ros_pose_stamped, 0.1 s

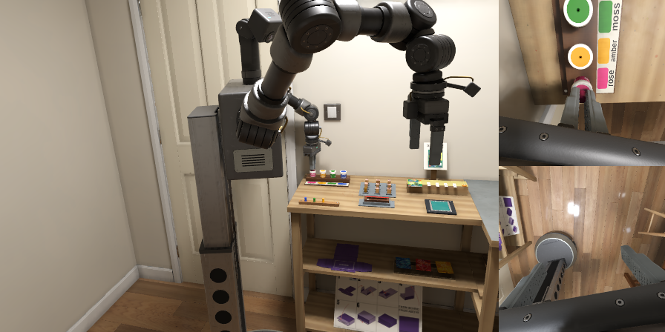R 439 -456 1334, 0 0 -100, 0 -100 0, 110. L 297 640 927, 0 0 -100, -51 -86 0, 9. Base. Camera 116 -1307 1611, -7 94 -32, 100 5 -8
right_pose: {position: {x: 0.4392, y: -0.4565, z: 1.3343}, orientation: {x: -1.000, y: 0.000, z: -0.001, w: 0.000}}
right_gripper: {position: 0.1100}
left_pose: {position: {x: 0.2975, y: 0.6401, z: 0.9270}, orientation: {x: 0.964, y: -0.267, z: -0.001, w: 0.001}}
left_gripper: {position: 0.0094}
base: {forward: 0.0000, left: 0.0000, turn_left: 0.000}

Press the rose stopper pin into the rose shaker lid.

right_pose: {position: {x: 0.4399, y: -0.4558, z: 1.3342}, orientation: {x: -1.000, y: 0.000, z: 0.000, w: 0.000}}
left_pose: {position: {x: 0.2976, y: 0.6402, z: 0.9189}, orientation: {x: 0.964, y: -0.267, z: -0.001, w: 0.001}}
left_gripper: {position: 0.0000}
base: {forward: -0.0001, left: 0.0000, turn_left: 0.000}
